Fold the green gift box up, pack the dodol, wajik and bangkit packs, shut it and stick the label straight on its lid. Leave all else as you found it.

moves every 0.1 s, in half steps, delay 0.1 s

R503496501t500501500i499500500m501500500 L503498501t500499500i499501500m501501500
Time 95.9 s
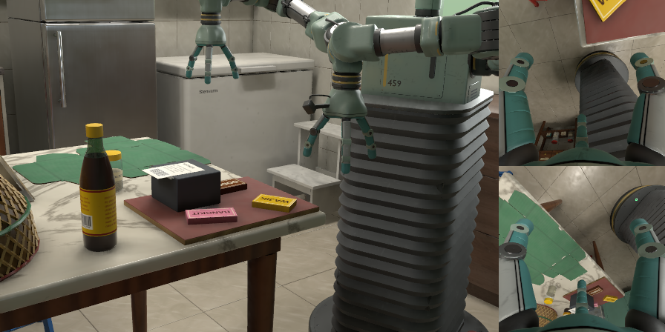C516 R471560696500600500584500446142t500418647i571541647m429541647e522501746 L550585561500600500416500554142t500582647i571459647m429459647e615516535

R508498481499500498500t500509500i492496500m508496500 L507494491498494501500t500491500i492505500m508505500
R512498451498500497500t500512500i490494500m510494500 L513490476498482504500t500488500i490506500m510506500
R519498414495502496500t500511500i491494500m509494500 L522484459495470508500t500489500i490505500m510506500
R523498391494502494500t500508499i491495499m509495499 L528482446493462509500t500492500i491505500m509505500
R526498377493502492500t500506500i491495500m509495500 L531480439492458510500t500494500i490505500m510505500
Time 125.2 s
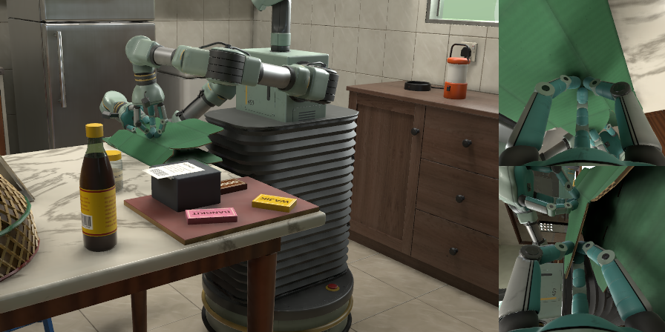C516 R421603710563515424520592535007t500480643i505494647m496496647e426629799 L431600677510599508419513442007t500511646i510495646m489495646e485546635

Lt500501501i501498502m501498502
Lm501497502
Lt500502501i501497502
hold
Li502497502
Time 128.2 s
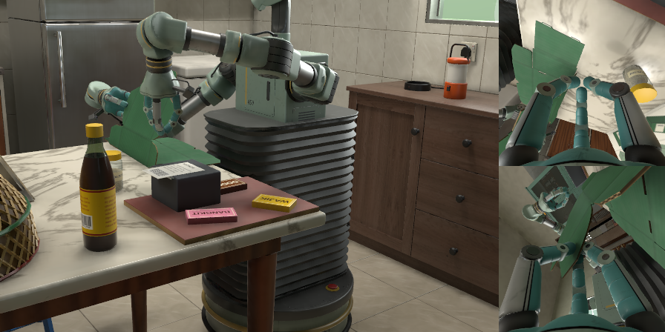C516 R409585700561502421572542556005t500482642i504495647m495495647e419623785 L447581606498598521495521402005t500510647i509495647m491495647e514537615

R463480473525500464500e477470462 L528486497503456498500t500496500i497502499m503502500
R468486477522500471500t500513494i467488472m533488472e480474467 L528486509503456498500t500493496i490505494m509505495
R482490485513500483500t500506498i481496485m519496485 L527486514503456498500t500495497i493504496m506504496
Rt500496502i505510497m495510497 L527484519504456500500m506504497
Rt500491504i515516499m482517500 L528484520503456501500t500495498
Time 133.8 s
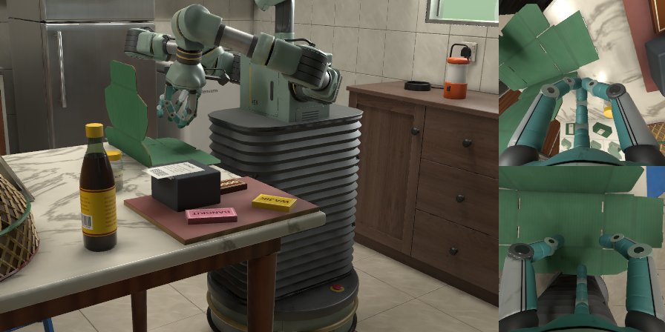C516 R444592695454583469487528595059t500462647i532519647m467519647e412541750 L460576613486597522554525420000t500508647i506496647m493496647e535541607

B478518483
hold
Lt500496498
hold
hold
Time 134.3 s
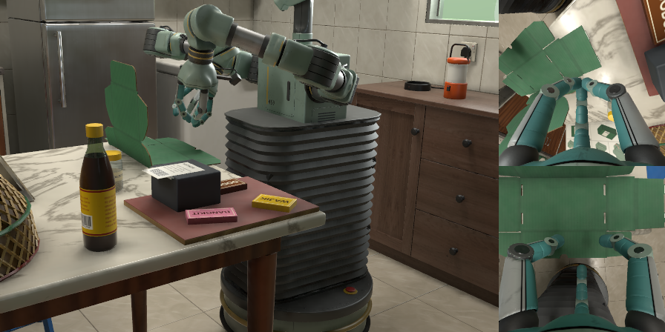C516 R452592697452583471491528596059t500462647i532519647m467519647e424541756 L464576614487597522550526418000t500508647i506496647m493496647e539541606

hold
hold
hold
hold
hold
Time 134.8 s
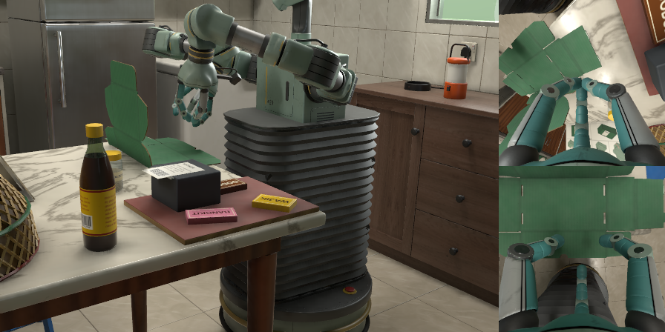C516 R452592697452583471490528596059t500462647i532519647m467519647e424541755 L465575614487597522550526418000t500508647i506496647m493496647e540541606

Li495502497
hold
hold
Lt500499499m502501499
Lt500490498i498500501m502501501
Lt500475492i503495505m497499504
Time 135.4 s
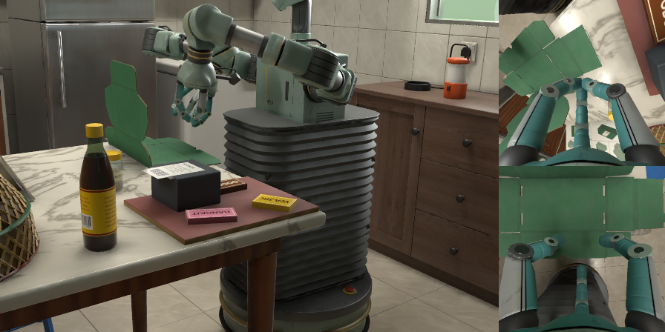C516 R452592697452583471490528596059t500462647i532519647m467519647e424541755 L465575615487597522550526418000t500508647i506496647m493496647e540541606

Lt500467488i505493507m489494508
Lt500465482i505494505m493499505
Lt500476486i503498502m497501502
Li499500500m503502500
Lt500496497i499500500m502501500
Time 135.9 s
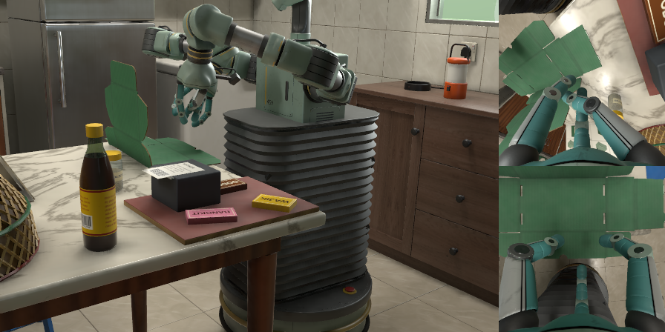C516 R452592697452583471490528596059t500462647i532519647m467519647e424541755 L465575615487597522550526418027t500471632i513487654m484492654e540541606

Lt500499500i499501500
R506508499 L494502513m499500501
R518534491e506506475 L478512537501500502500t500499500i500501501
R530566484e513512455 L459522564t500498499i500500501
R534592479500498500500e520512444 L442532586504500502500i500500501
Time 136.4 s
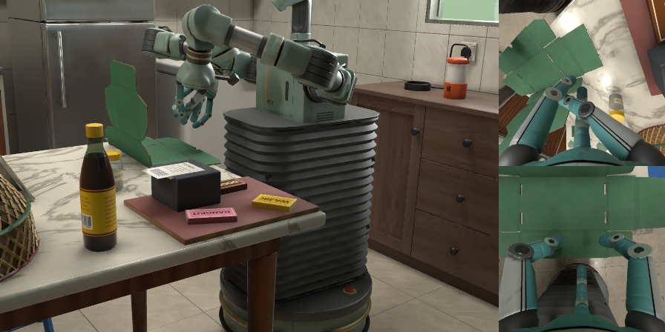C516 R453594696452583471490528596059t500462647i532519647m467519647e424541753 L464576616486597522550526418028t500468631i512488655m485492655e538542606

R527600479e518516448 L433536598504500502500
R506586483e508518470 L429540603505498504500
R484558484 L433542598505498504500
R466530483 L442544582
R465510481 L451546567i501500500
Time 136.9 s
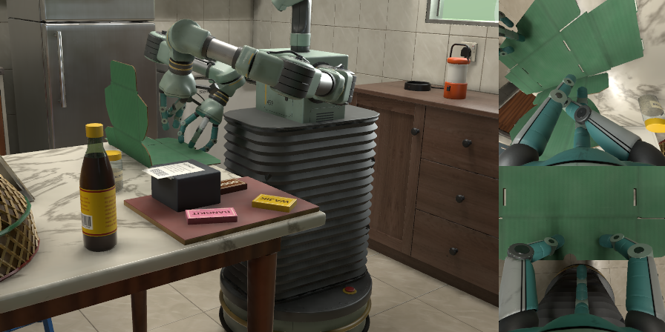C516 R457613692452583471490528596059t500462647i532519647m467519647e428544744 L449585637484596525550529419030t500466630i512488656m485492656e525549610

R476502487 L457548553
Ri500502501 L461552547
L462556541i500499500
L466554537
L475544529
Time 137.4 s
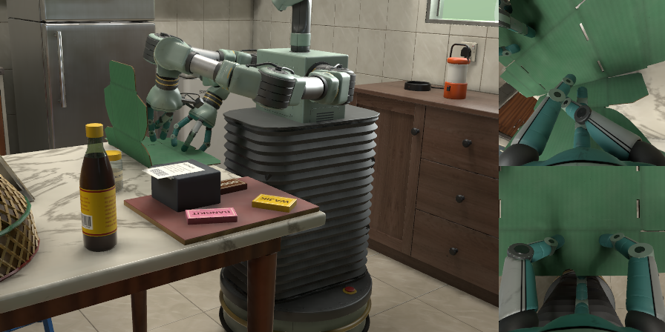C516 R452614689452583471490528595060t500462647i533518646m467519647e427545746 L439597649484595526550530419030t500466630i513488656m485492656e514557615

Rt500499500i499502501 L485536518
L493530509
Ri498503500 L496530505
L498528504
Ri497503500 L499530503
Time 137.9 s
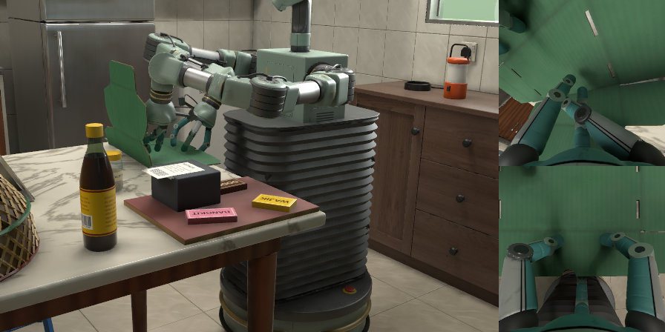C516 R452614689452583471489528595061t500462647i535518647m467519647e426545746 L435606653484595526550531419030t500466630i513487656m485492656e511562617

L499530503
R499494503 L498526501
R498472501502500496500i496503500 L501518502
R495448499503500493500
R489434493504500491500i499500500 Lm497501500
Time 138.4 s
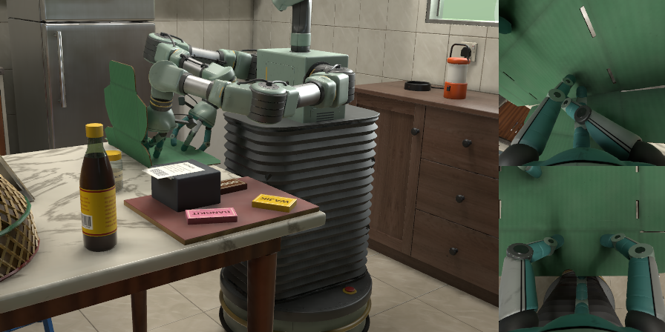C516 R452613689452583471490527596061t500462647i533521647m467519647e426545746 L434610653482595526550531419029t500466630i513487656m487492655e511566617

R478434487505500490500i501498500 Lm496501500
R468438482505500490500m502499499 Li501500500
R460444475505500490500m505497499
R453452472m507495499 Li503502500m498502501
R447462466500500500500m509492498 Lm497501501
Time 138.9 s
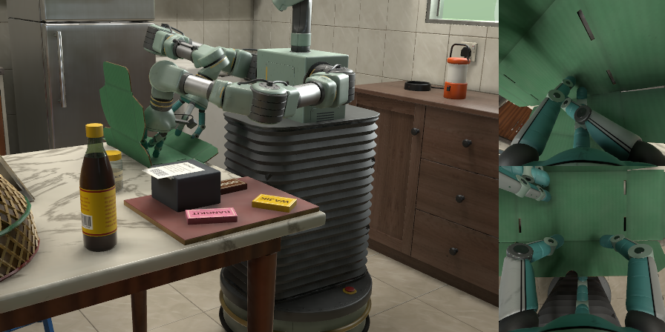C516 R447600686459587475491524597065t500462647i532520647m461525647e426538753 L435610653482595526550532419030t500466630i510486655m484491655e511566617

R445474463493500509500m510490498 Li505503501m500502500
R445488463488500519500m511489498 Li505504501m498501500
R451500469481500530500m511488498 Lm499502500
R462508476478500534500m511488498
R474516483481500530500
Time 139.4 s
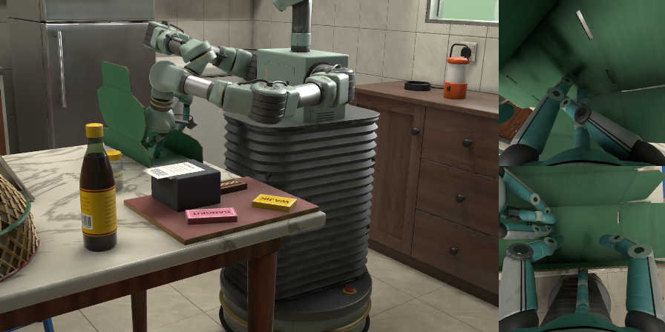C516 R436595679452583471490527596062t500462647i532519647m465522647e426537754 L434610653482595526550532419031t500466630i514488656m484491656e511566617

R481522488486500520500m510491498e502506487
R488526491493500511500m507494498e501504490 Li501501500
R492522495e502502492
Rm502499500
R496504498m498501502 Li500501500
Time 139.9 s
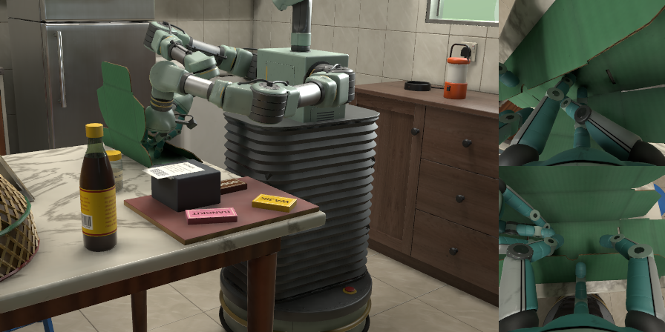C516 R432599676441573464485534593054t500462647i532519647m474513643e426537752 L434610653481595526550532419031t500466630i514488655m484491656e511566617

R500490500501502497500m496503503
R506480506505502492500m494504504
R514476512510502482500m493505504
R527480519517500474500m493505503 Li499500500
R539486526520500467500m494505502
